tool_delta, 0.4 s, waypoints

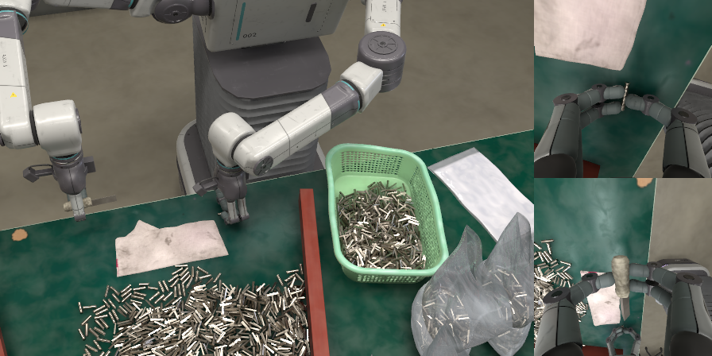R -325 1110 856, -1 100 0, -30 0 95, 14, tips 0 -18 129, 12 14 130, -12 14 129. L -30 1217 930, -3 100 -5, -47 3 88, 1, tips 0 11 128, 12 -6 130, -12 -9 129. Camera 1215, 4 76 65, 100 -5 0

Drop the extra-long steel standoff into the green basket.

R500500500500500500486t500509496i500492497m500493497 L500500480500500500499t500497499i500503499m500503500
